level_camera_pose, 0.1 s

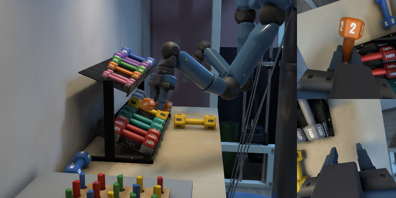R 223 374 2339, -47 88 9, 17 -1 99, 49. L 31 339 1481, -25 91 -34, -80 0 60, 23. Base. Camera 587, 0 21 98, 100 0 0
R556594835453588509517499599049 L508585620475591466420500560023 B500500500

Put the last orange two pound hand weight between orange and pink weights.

L505575626467588467430500571000
